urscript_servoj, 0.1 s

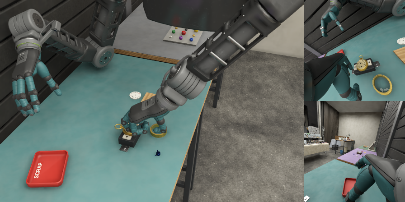R joints -1 16 22 130 55 -82 4, 468 -273 166, 19 50 -84, 95 10 28, 96, tips 15 -12 123, 21 106 124, 4 106 125, -13 107 122. L joints 120 9 -143 118 19 -8 96, 390 -34 51, -1 1 -100, -30 95 1, 30, tips 15 -15 108, 16 -78 107, 7 -43 74, -10 -41 66. Torso joints 391. Base. Camera 956 187 660, -73 -26 -63, -33 94 0
servoj([-0.0257, 0.2829, 0.3781, 2.2763, 0.9649, -1.4273, 0.0714]) # right
rq_move(0) # right
set_thumb([0.015, -0.012, 0.123]) # right
set_index([0.021, 0.106, 0.124]) # right
set_middle([0.004, 0.106, 0.125]) # right
set_ring([-0.013, 0.107, 0.122]) # right
servoj([2.0961, 0.1588, -2.5030, 2.0522, 0.3312, -0.1463, 1.6821]) # left
rq_move(175) # left
set_thumb([0.015, -0.015, 0.108]) # left
set_index([0.016, -0.078, 0.107]) # left
set_middle([0.007, -0.043, 0.074]) # left
set_ring([-0.010, -0.041, 0.066]) # left
set_torso([0.391])
set_base([0.000, 0.000, 0.0000])

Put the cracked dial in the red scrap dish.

servoj([-0.0246, 0.2827, 0.3769, 2.2772, 0.9639, -1.4276, 0.0733]) # right
servoj([2.0468, 0.0947, -2.3860, 2.0985, 0.5363, -0.4584, 1.7527]) # left
set_base([0.000, 0.000, 0.0003])
